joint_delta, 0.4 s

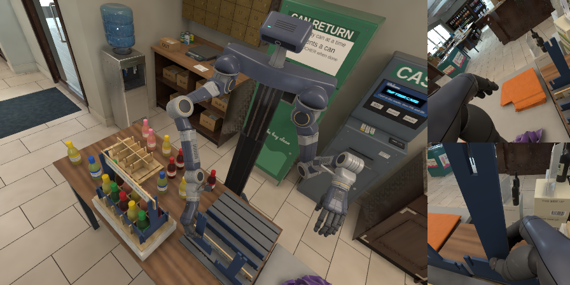R joints 8 80 -137 61 163 18 14, 631 44 148, 12 70 -71, 98 -18 -1, 1, tips 15 40 124, 24 56 125, 6 56 125, -10 42 56, -22 41 51. L joints 80 32 -37 118 46 -91 -14, 424 411 346, 24 1 -97, -97 -4 -24, 96, tips 15 12 123, 21 -106 124, 4 -106 125, -13 -107 122, -28 -104 102. Torso joints 786. Base. Camera 991 160 1013, -69 -27 -67, -48 86 15

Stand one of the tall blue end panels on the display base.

R556595416652508593595499t502513495i499494498m500494497r500500501l500500500 L500500500500501500500500 B500500500
